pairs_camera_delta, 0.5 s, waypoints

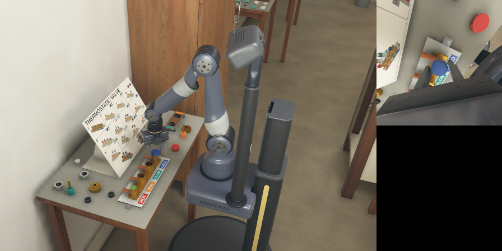R -148 122 1773, -3 81 59, 92 -21 32, 44. Base. Camera 1218, 3 -81 -59

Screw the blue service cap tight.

position x=+0 y=+0 z=+1 rotation rx=+1.8 ry=-54.7 rz=-40.3 | base forward=+0 left=+0 turn_left=+0.0
